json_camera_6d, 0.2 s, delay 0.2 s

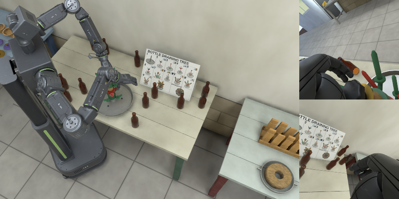R -131 -80 1479, 1 54 84, 88 -40 25, 81, tips 13 -10 103, 18 89 104, 3 90 105, -11 90 102, -24 88 86. L -290 -163 1800, 0 54 84, -43 -76 49, 48, tips 12 -9 104, 20 -69 105, 6 -70 105, -8 -34 54, -19 -33 49. Base. Camera 1727, -1 -54 -84
{"right": {"position": [-0.131, -0.080, 1.479], "rotation": [-0.473, -0.737, 0.483, 0.881, -0.403, 0.249], "gripper": 0.081, "thumb": [0.013, -0.010, 0.103], "index": [0.018, 0.089, 0.104], "middle": [0.003, 0.090, 0.105], "ring": [-0.011, 0.090, 0.102], "little": [-0.024, 0.088, 0.086]}, "left": {"position": [-0.290, -0.163, 1.800], "rotation": [-0.901, 0.367, -0.232, -0.434, -0.759, 0.486], "gripper": 0.048, "thumb": [0.012, -0.009, 0.104], "index": [0.020, -0.069, 0.105], "middle": [0.006, -0.070, 0.105], "ring": [-0.008, -0.034, 0.054], "little": [-0.019, -0.033, 0.049]}, "base": [0.000, 0.000, 0.000]}

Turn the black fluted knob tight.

{"right": {"position": [-0.130, -0.079, 1.479], "rotation": [-0.473, -0.737, 0.483, 0.881, -0.403, 0.248], "gripper": 0.081, "thumb": [0.013, -0.010, 0.103], "index": [0.018, 0.089, 0.104], "middle": [0.003, 0.090, 0.105], "ring": [-0.011, 0.090, 0.102], "little": [-0.024, 0.088, 0.086]}, "left": {"position": [-0.290, -0.167, 1.801], "rotation": [-0.596, 0.680, -0.428, -0.803, -0.497, 0.329], "gripper": 0.048, "thumb": [0.012, -0.009, 0.104], "index": [0.020, -0.069, 0.106], "middle": [0.006, -0.070, 0.105], "ring": [-0.008, -0.034, 0.055], "little": [-0.018, -0.032, 0.051]}, "base": [0.000, 0.000, 0.000]}
